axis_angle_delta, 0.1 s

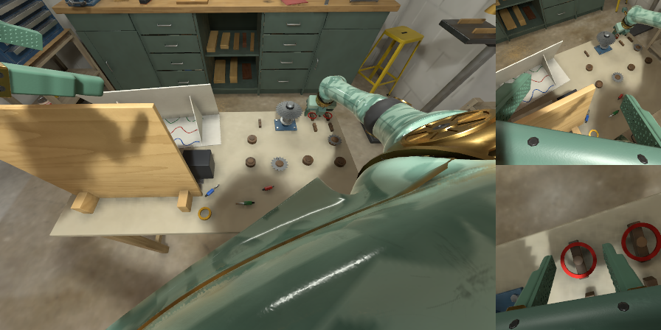R 454 -675 26, 30 -23 -93, -63 -78 0, 58. L 401 21 506, 35 -71 -61, -93 -33 -15, 110. Base. Camera 92 -40 621, 43 -30 -85, -57 -82 0

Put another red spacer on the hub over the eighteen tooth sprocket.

right position: 0.1 0.0 -0.2; rotation: -0.57 -0.71 -0.41 0.1
left position: 0.0 0.0 0.0
base: 0.0 0.0 0.0
